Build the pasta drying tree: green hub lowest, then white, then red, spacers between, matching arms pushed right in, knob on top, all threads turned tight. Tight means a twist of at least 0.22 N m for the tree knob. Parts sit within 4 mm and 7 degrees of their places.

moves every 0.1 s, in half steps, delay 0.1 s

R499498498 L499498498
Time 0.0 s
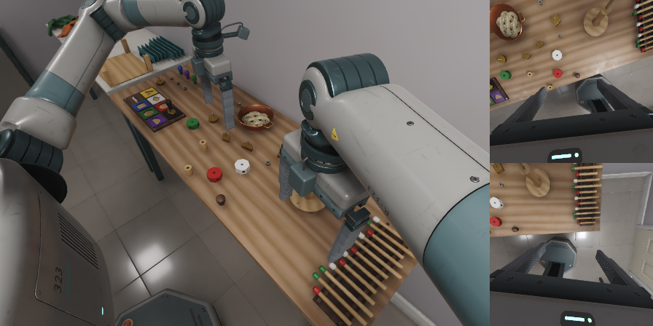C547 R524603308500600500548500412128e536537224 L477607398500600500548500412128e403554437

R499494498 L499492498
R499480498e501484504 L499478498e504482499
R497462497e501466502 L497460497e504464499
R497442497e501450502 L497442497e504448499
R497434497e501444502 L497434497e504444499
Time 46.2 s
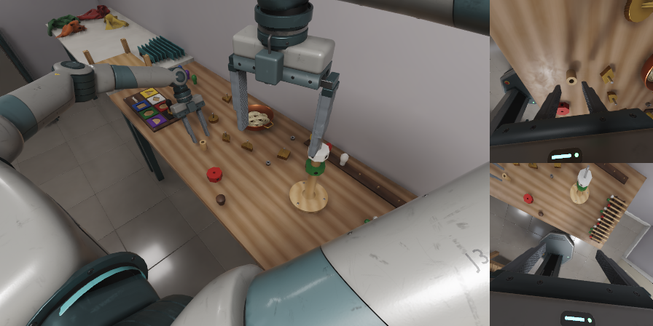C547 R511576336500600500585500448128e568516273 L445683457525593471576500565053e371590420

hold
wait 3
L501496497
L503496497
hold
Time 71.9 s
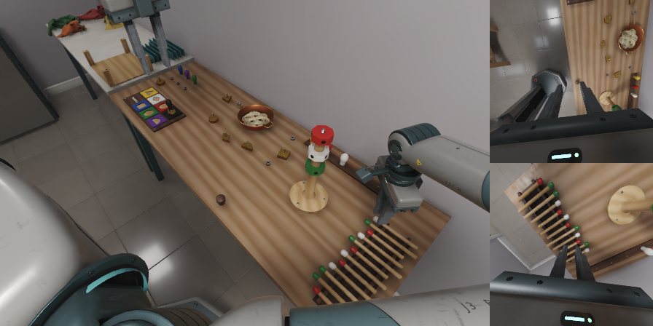C547 R584658336507600499524500597020e584558259 L440576407500600500576500565044e355517407

R518612455504604511500
R516620460505592509500
R511612473505570507500
R507590483505544502500
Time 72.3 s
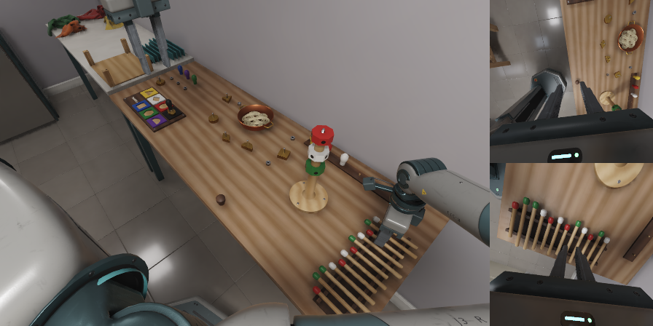C547 R587675331501600499567501574020e585569256 L440576406500600500576500565044e355517407

R501560491
hold
hold
hold
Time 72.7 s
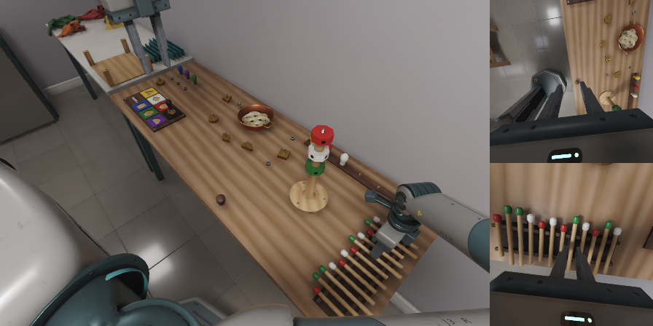C547 R588685329500600500577500564020e584573256 L440576407500600500576500565044e355517407

hold
R500510500
R500522500
R500536500
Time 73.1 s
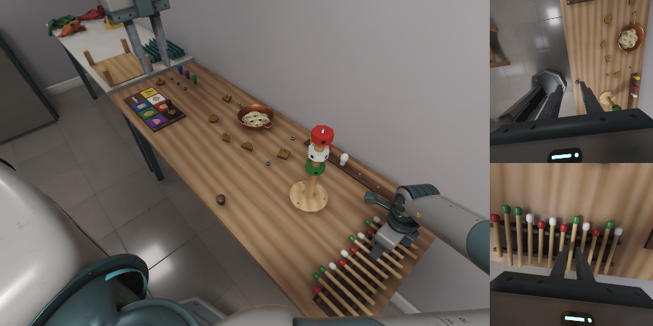C547 R588687329500600500576500564020e584574256 L440576406500600500576500565044e355517407

R498540501
R497538499
R498530501
R497518499e499506520
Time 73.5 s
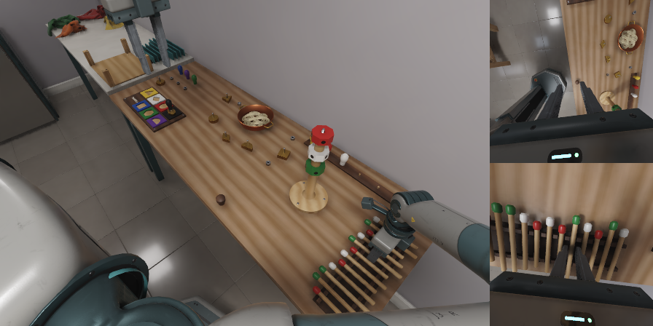C547 R588693329500600500576500565020e584577259 L440576407500600500576500565044e355517407

R497508499e499502515
hold
R497498499500500500480
hold
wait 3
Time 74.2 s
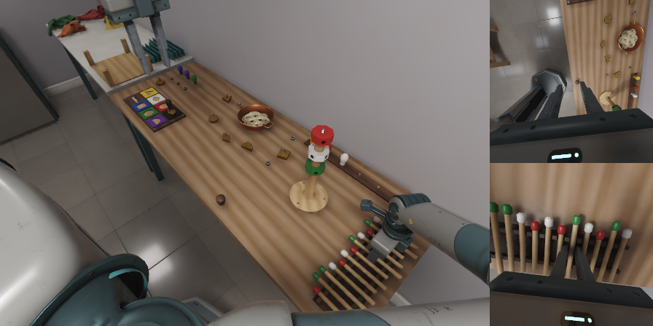C547 R588695329500600500576500565020e584577260 L440576407500600500576500565044e355518407

hold
hold
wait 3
R499480498
R497458499500496500500
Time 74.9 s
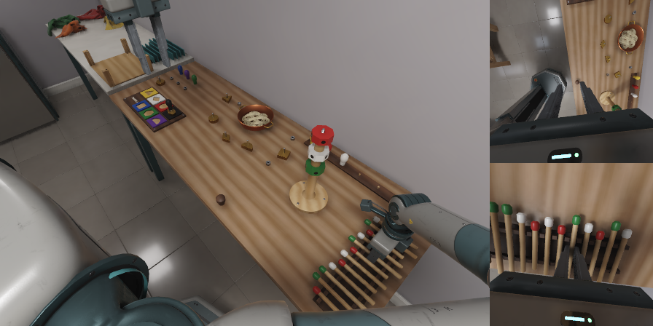C547 R588694329500600500576500565011e584577260 L440576407500600500576500565044e355518407

R490428502500484500500
R477406502500468500500
R461396503498444501500
R447394506498422501500e500452487
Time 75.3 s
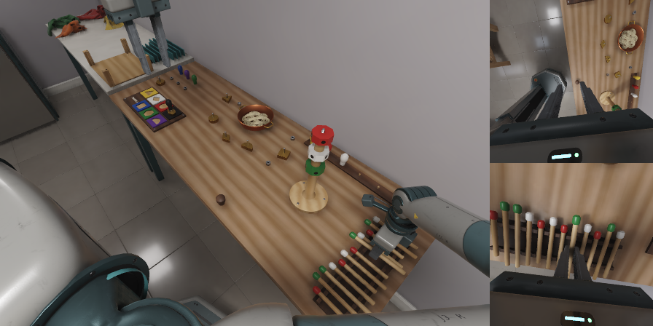C547 R586684329500600501569500572011e585571255 L440576407500600500576500565044e355518407

R436402506498406501500e500454494
R432414507500398500500e499458498
R430428506500394500500e499468503
R432440505500394500500e498474511
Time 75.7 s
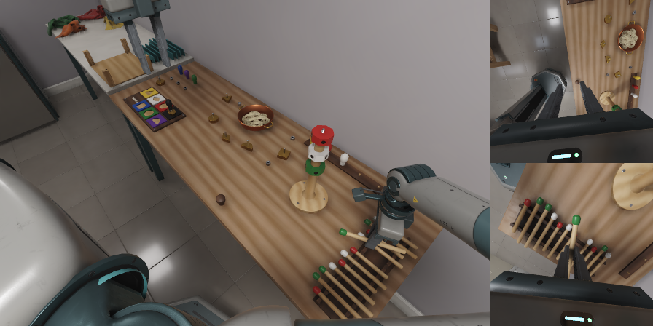C547 R577669331500600500525500597011e584564254 L440576407500600500576500565044e355517407

R430452506500394500500e498478518
R431460508498394501500
R431466514499394503500
R432472523499394503500
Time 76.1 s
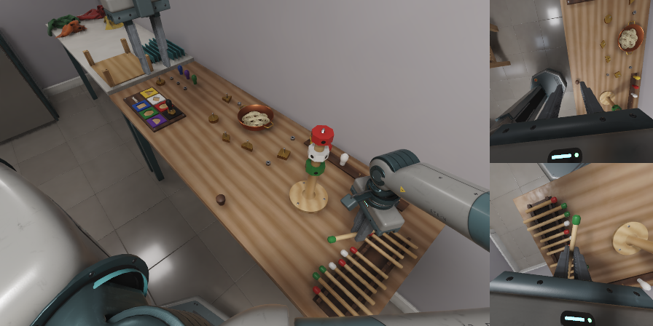C547 R566661332501600500466500594011e584561256 L440576407500600500576500565044e355517407

R434476534501394502500e494482555
R434478547500394500500
R437482561500396500500
R439484573500398500500
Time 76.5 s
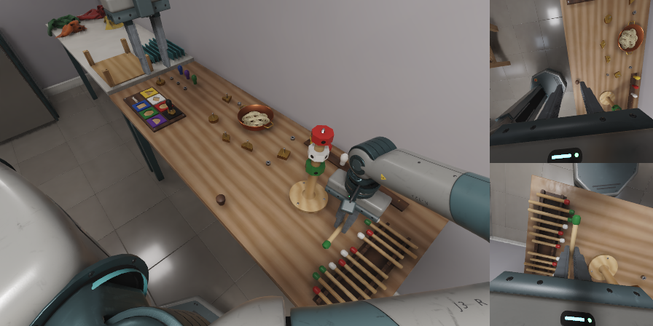C547 R556657338500600500419500559011e583558266 L440576407500600500576500565044e355518407

R449492584501412502500
R460498589501428502500
R478504580503454501500
R489506564e481502566
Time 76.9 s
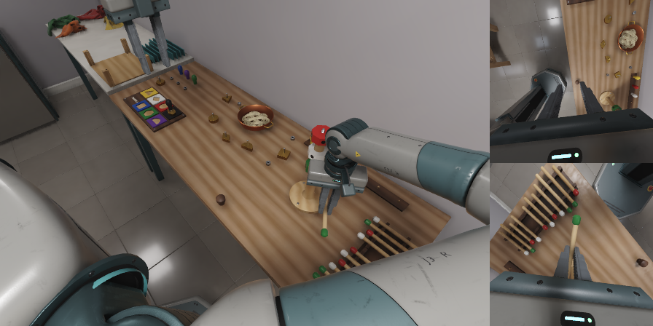C547 R548656351500600499401500515011e580558281 L440576407500600500576500565044e355518407

R495506538502490499500e488502543
R498502518
hold
hold
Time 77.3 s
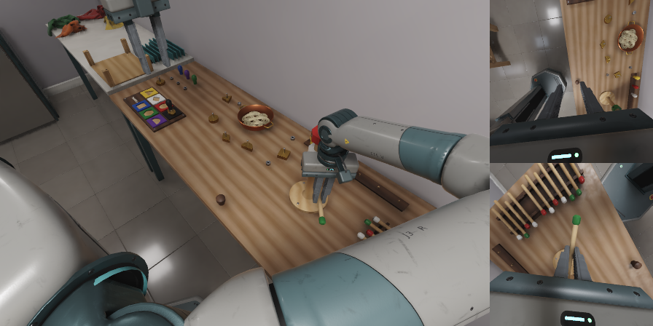C547 R547657358500600500400500508011e579558286 L440576407500600500576500565044e355517407

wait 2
R501498502
R500498506
R500496511
R500496513
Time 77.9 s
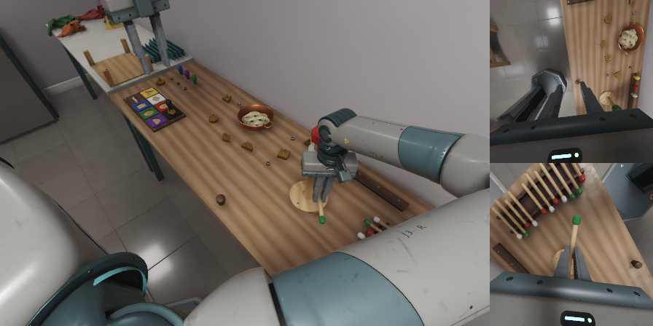C547 R547657359500600500400500508011e578558286 L440576407500600500576500565044e355517407

R500498513
R500498511
R500498511
R501498515
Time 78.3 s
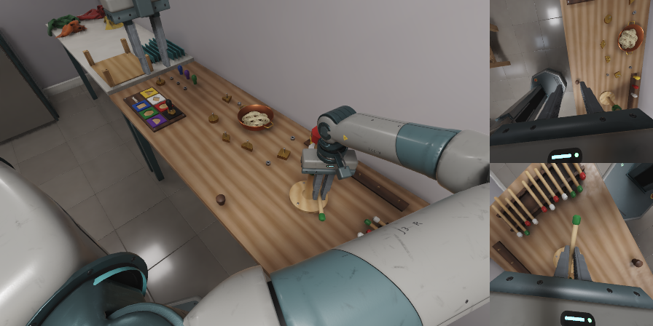C547 R547657360500600499400500508011e578558288 L440576406500600500576500565044e355517407

R500498519
R498498501
hold
hold
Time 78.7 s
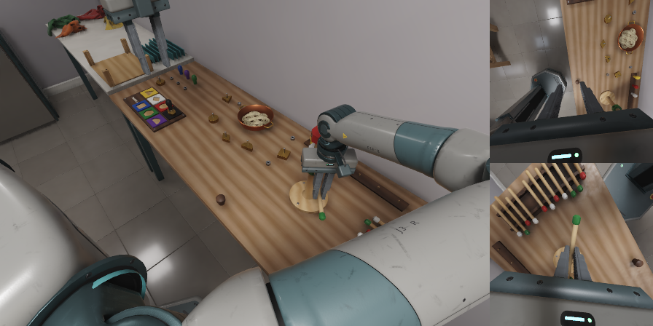C547 R547657361500600499400500508011e578558288 L440576407500600500576500565044e355517407

hold
hold
hold
hold
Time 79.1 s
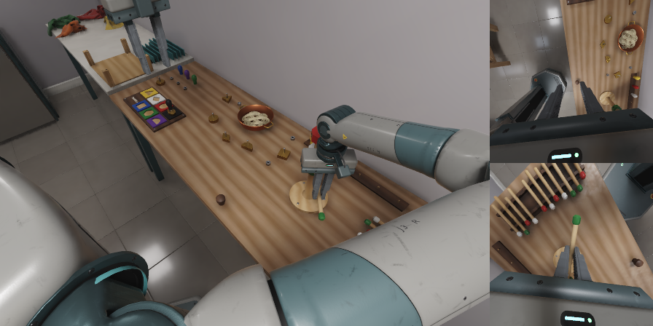C547 R547657361500600499400500508011e578558288 L440576407500600500576500565044e355517407

R499496509
R500496519502502499500
R500496530
R501496538
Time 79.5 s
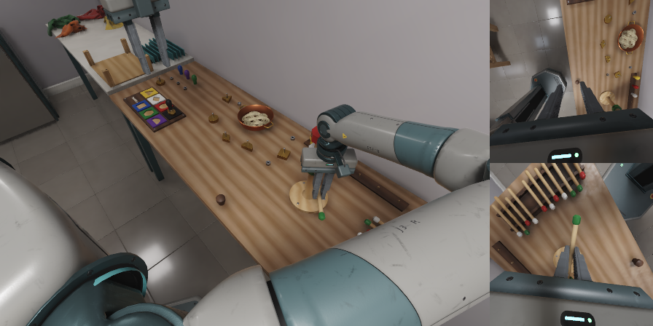C547 R547657361500600499400500509011e577558289 L440576406500600500576500565044e355517407

R502498535
R501498527
hold
R500496513
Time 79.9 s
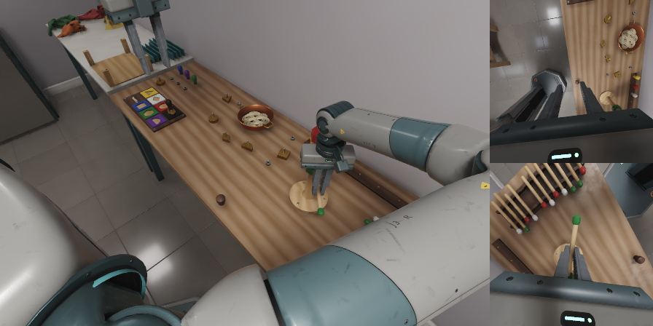C547 R547657365500600499400500509011e576559292 L440576406500600500576500565044e356517407

hold
hold
R498496507
R499496503504500501513
hold
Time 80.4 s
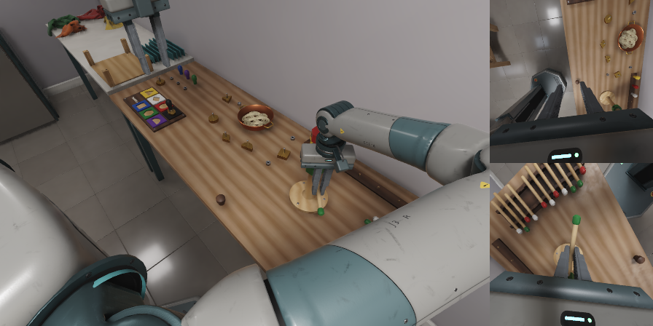C547 R547657365500600499400500509011e576559292 L440576406500600500576500565044e355517407

hold
R499498496
R498494494
R498478494
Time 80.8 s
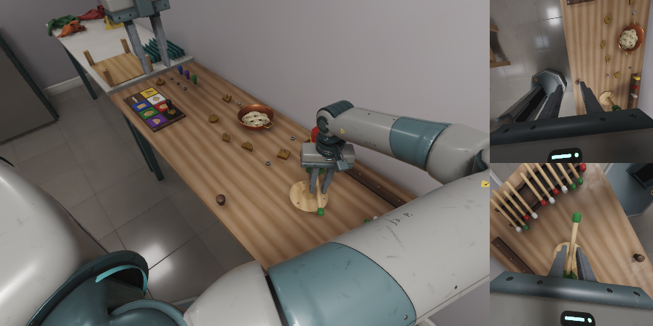C547 R547657366500600500400500509024e577559291 L440576407500600500576500565044e355517407

R500458494500498500500
R503438478500490500500
R508430450499480498500
R517442407499464498500e523470411
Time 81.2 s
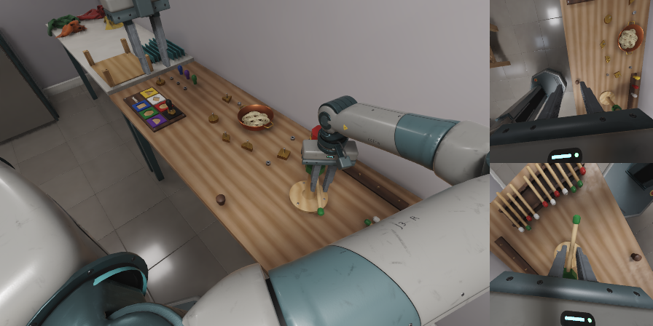C547 R548651364500600500400500506024e578555287 L440576407500600500576500565044e355517407

R525466368500450500496e530484372
R531506344498440501500
R533544337498436501494
R530576342498438501500
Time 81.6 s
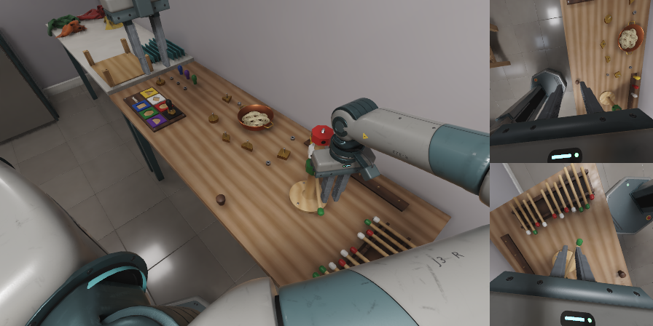C547 R552646344501600501402501479018e583555264 L440576406500600500576500565044e355517407

R529598349498444501500
R526612359498448501500
R523620368500454500500
R519622387500462500500
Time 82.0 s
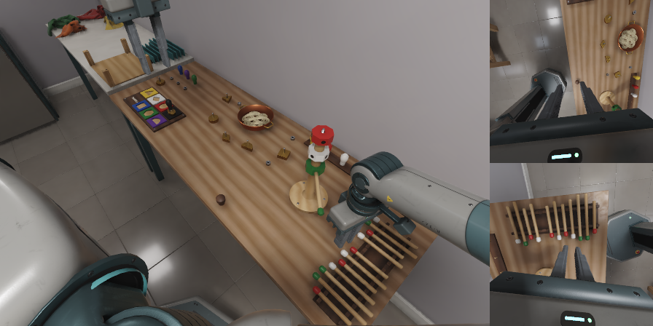C547 R557662320500600500414500450018e584565243 L440576407500600500576500565044e355517407

R515620412500470500500
R509600443500480500500
R504576471
R500546487
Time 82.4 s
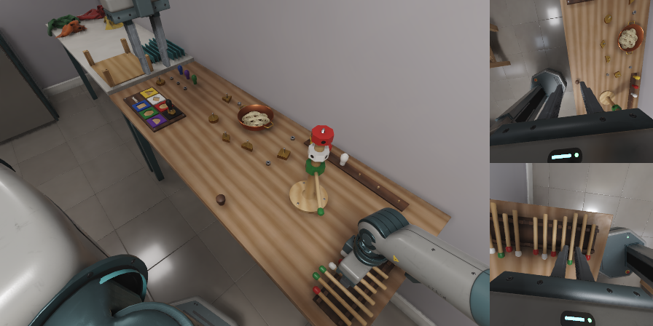C547 R560682306500600500423500436018e583572236 L440576406500600500576500565044e355517407

hold
hold
hold
hold
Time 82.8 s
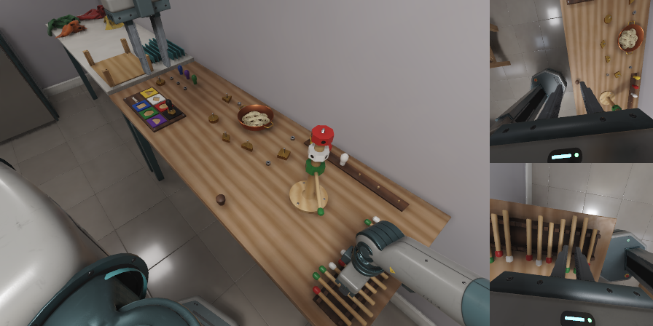C547 R560685305500600500424500435018e583573236 L440576407500600500576500565044e355517407

hold
R501508502
R501520504
R501534504e500524519
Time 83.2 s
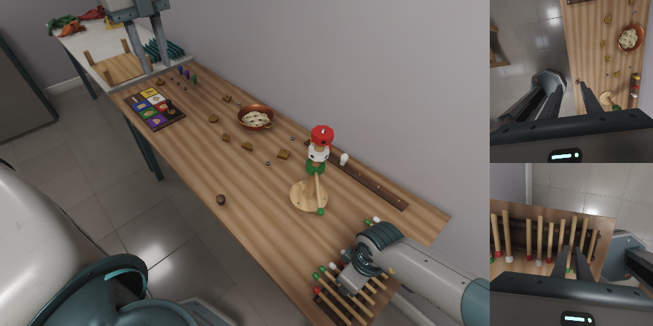C547 R560687306500600500424500435018e583574237 L440576407500600500576500565044e355517407

R501540502e499532515
R499538498e498534511
R499530498e498524513
R497518499500500500500
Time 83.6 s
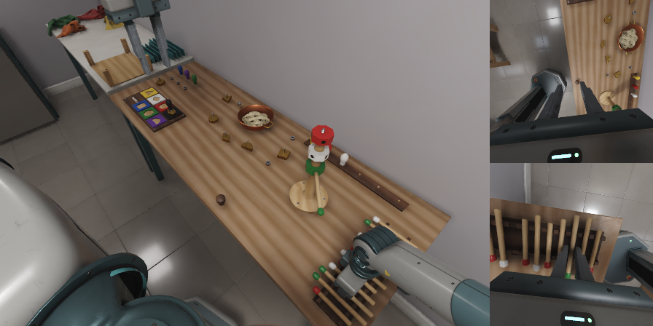C547 R561693306500600500424500435018e583578238 L440576407500600500576500565044e355517407

hold
hold
R497500499500500500482
hold
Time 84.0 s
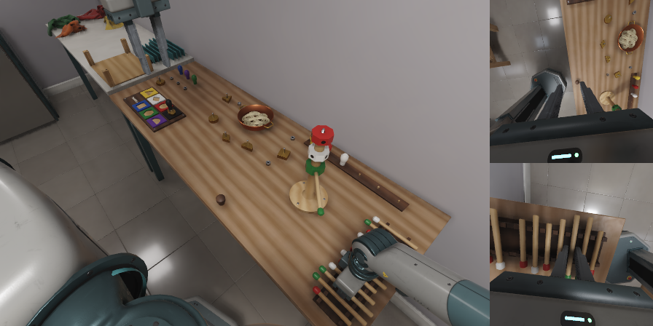C547 R561694306500600500424500435011e583579239 L440576407500600500576500565044e355517407

hold
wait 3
R497480499
R501458502500502500500
R507428514500514500500
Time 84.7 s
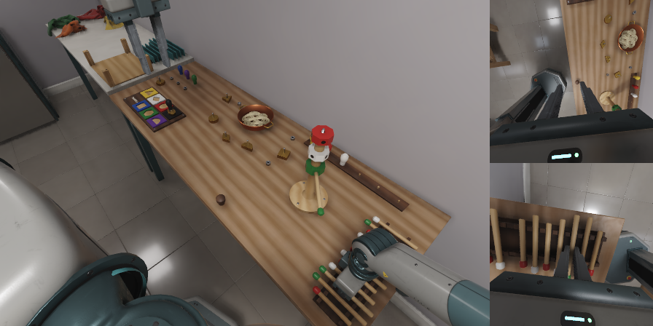C547 R561692306500600500423500436011e583578238 L440576407500600500576500565044e355517407

R517406530499530498500
R532396559500556500500
R547396583500580500500e507462544
R558406602500596500500
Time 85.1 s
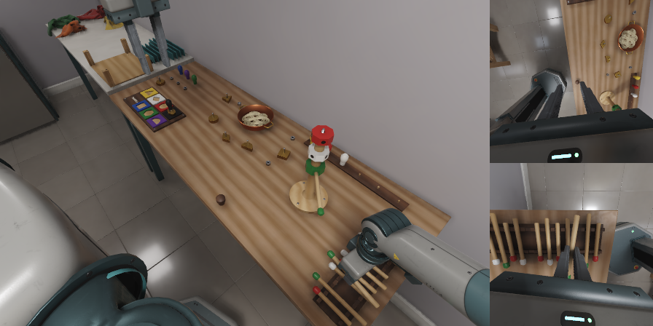C547 R565677313500600500410500457011e584573239 L440576406500600500576500565044e355517407

R563416611499604498500
R564430617499606498500
R565440621499606498500
R564448626502606499500e499486611
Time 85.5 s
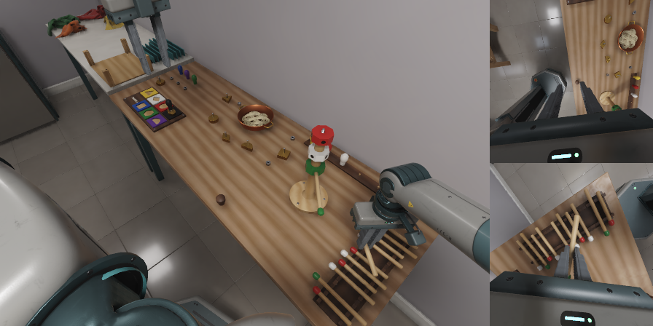C547 R576665332500600499401500514011e585569252 L440576407500600500576500565044e355517407

R565456628501608497500e491486618
R563460628501608497500e486488626
R560464631501608497500
R552468632501606497500
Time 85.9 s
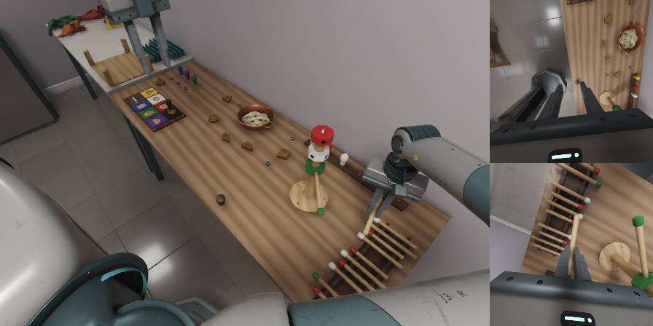C547 R588658356499600500432500573011e583567271 L440576407500600500576500565044e355517407

R543472631501606497500
R522478626501602497500
R498484618501596497500
R464494602501584497500
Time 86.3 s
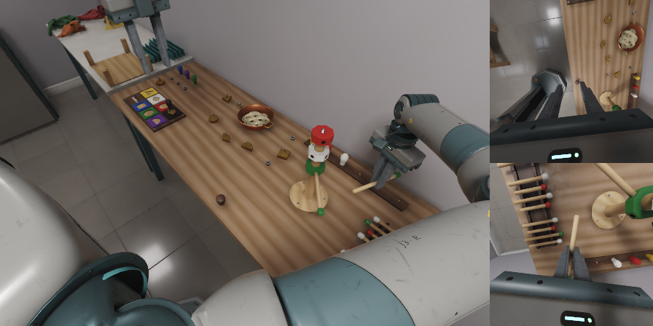C547 R591655374499600500476500597011e577568292 L440576407500600500576500565044e355517407

R439504586501568497500
R434508558499546498500
R441508532
R460506512500510500500
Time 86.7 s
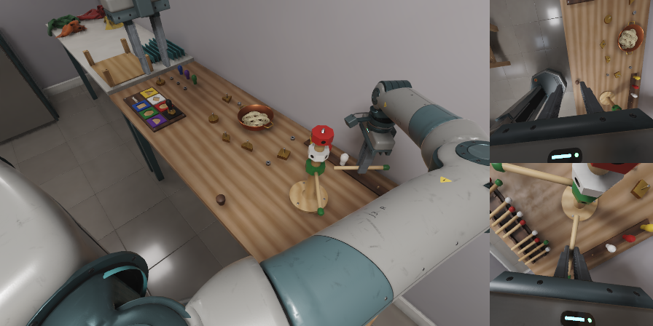C547 R582656385500600499506500600011e572568303 L440576407500600500576500565044e355517407

hold
hold
hold
hold
hold
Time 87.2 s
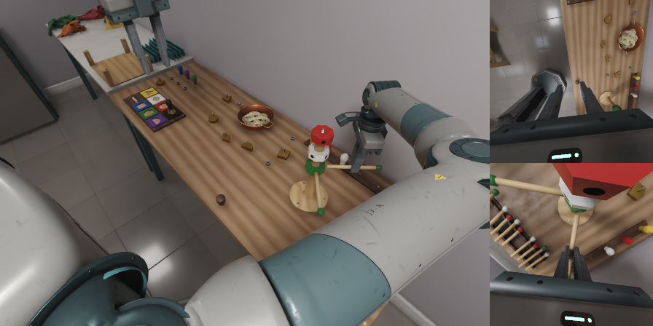C547 R580657386500600500508500600011e572569303 L440576407500600500576500565044e355517407

hold
hold
R501496496
hold
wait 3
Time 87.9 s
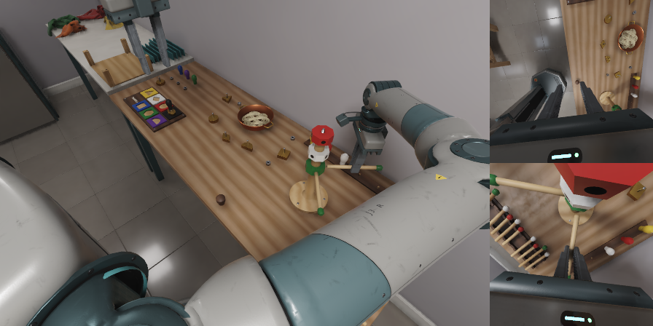C547 R580657386500600500508500600011e572569303 L440576407500600500576500565044e355517407

R495500498
R490500497
R487500498
R482498498
R478498499e496494508
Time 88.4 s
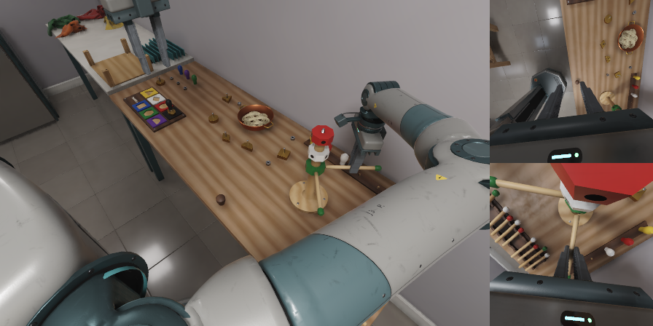C547 R578657386500600500508500600011e572569303 L440576407500600500576500565044e355517407

R475498501
R470496500
R462498501
R460498502501500502500
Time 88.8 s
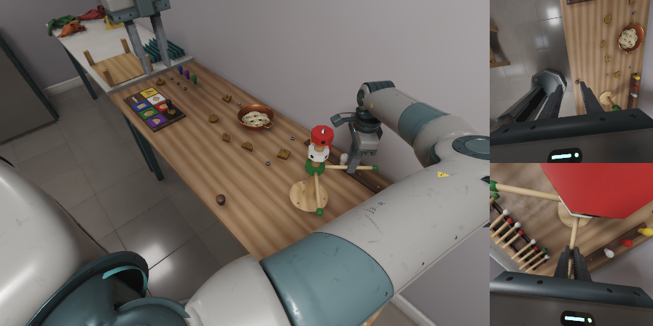C547 R576657385501600500508500600011e572567303 L441576407500600500576500565044e355517407

R460498502
hold
hold
hold
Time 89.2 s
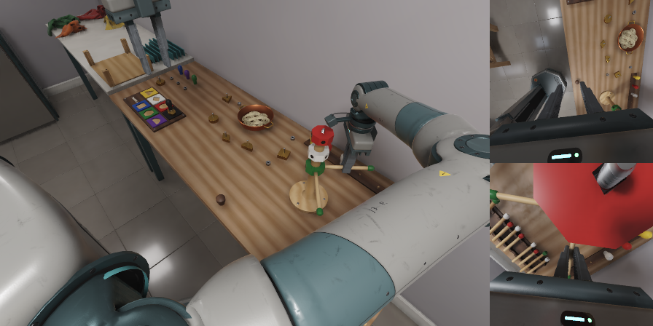C547 R573657386501600500509500600011e572567303 L441576406500600500576500565044e355517407

hold
R489498500
R493498498501498502513
R495498498
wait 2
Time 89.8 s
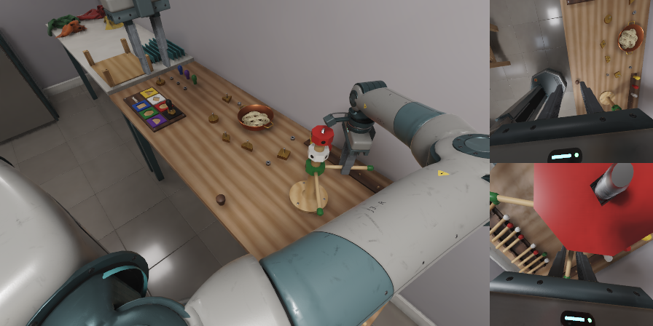C547 R572657386501600500508500600024e572567303 L440576407500600500576500565044e355517407

R501496497
R501480497
R502460495500502500500
R511438483500508500500
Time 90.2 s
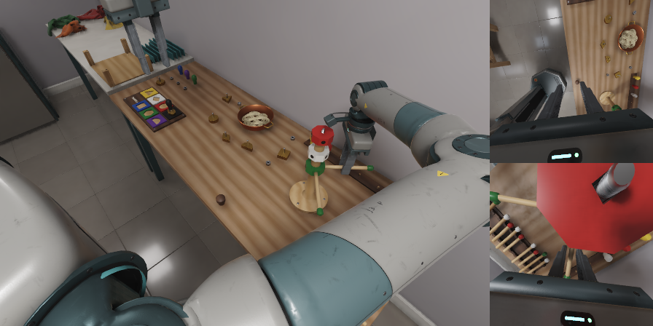C547 R572655386500600500508500600024e572566302 L440576407500600500576500565044e355517407

R523430464500516500500
R545444435500530500500
R564470411500544500496
R580512391498558501500
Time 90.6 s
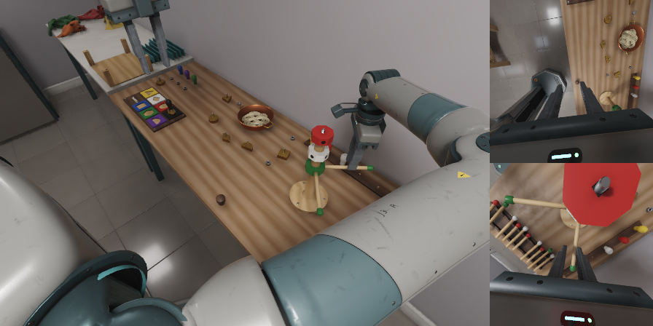C547 R578646378501600501522499598020e576561293 L440576407500600500576500565044e355517407

R587546382499566503500
R586576380500566500500e529532411
R584596385500564500500
R577612394500556500500
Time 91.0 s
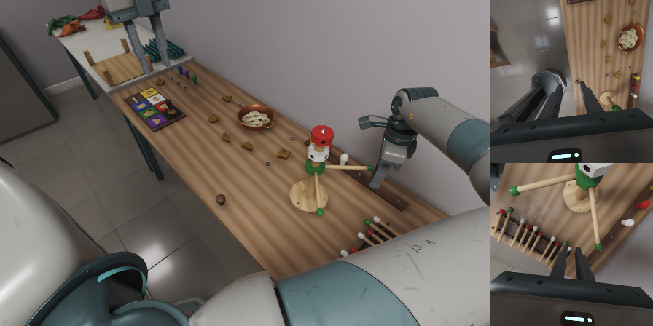C547 R593656359500600500555500584020e581565277 L440576407500600500576500565044e355517407

R571620402500550500500
R558624420500540500500
R543618438500530500500
R526598461499518498500
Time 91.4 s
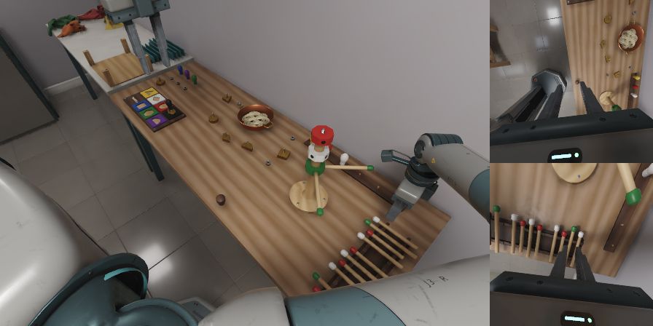C547 R603676346499600500574500568020e583574270 L440576406500600500576500565044e355517407

R513572478
R504542492
hold
hold
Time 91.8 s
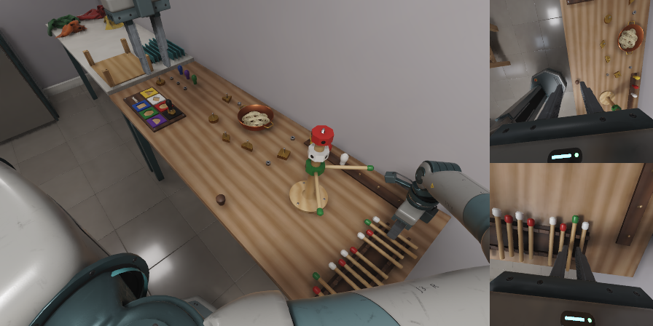C547 R605685343500600500576500565020e583579270 L440576407500600500576500565044e355517407

hold
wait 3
R496496501
hold
hold
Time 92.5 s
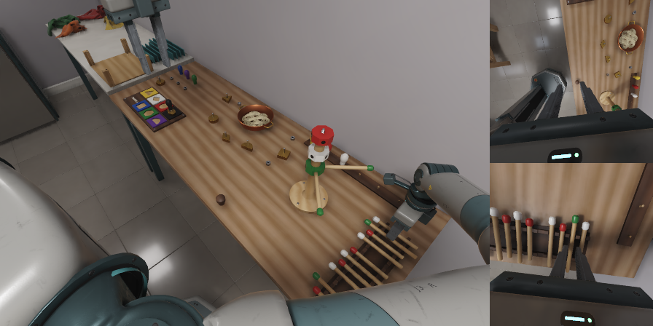C547 R605685343500600500576500565020e582579270 L440576407500600500576500565044e355517407

hold
hold
R497508499
R497520499
R497534497
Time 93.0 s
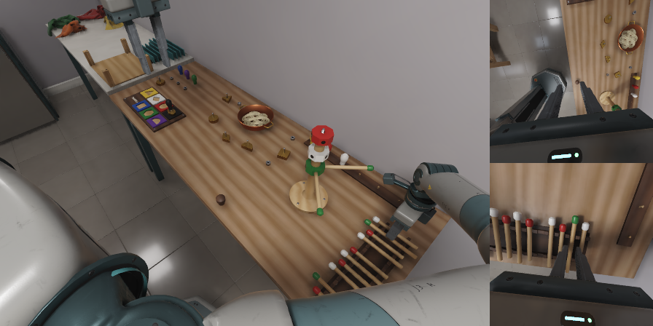C547 R605687343500600500576500565020e582580271 L440576407500600500576500565044e355517407

R497542499
R497540499
R497530499e493516517
Re496510512
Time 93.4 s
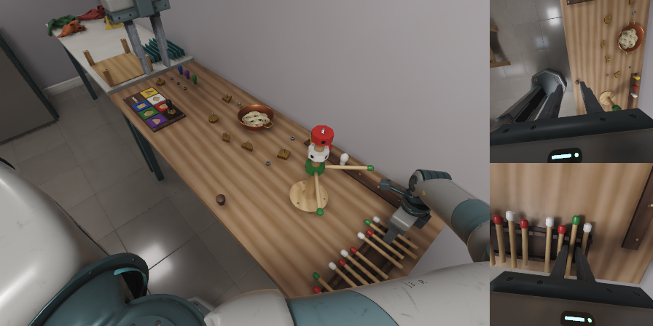C547 R605693343500600500576500565020e582584273 L440576407500600500576500565044e355517407

R497506499
hold
R497498499500500500480
hold
